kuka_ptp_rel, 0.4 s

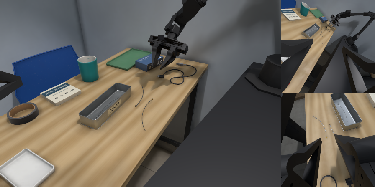R joints 10 21 113 60 59 52, 421 -251 113, -7 74 -67, 99 14 6, 30. L joints 12 -25 141 81 56 99, 303 246 293, 26 -90 -36, -82 -40 41, 66. Camera 44 279 415, 55 -63 -55, -76 -65 -1

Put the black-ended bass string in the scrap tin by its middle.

R: PTP_REL {A1 3.77, A2 14.91, A3 -21.04, A4 -11.02, A5 10.67, A6 3.93}
